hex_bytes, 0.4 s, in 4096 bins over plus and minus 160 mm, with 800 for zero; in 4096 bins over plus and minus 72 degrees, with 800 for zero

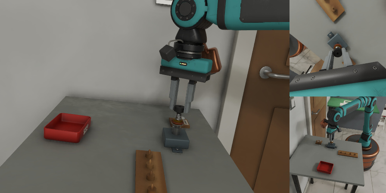R 109 196 634, 1 100 0, -90 0 45, 26. Camera 293, 3 27 96, 99 -11 0

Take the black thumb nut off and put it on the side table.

8027FF8007FD7F630FFF4
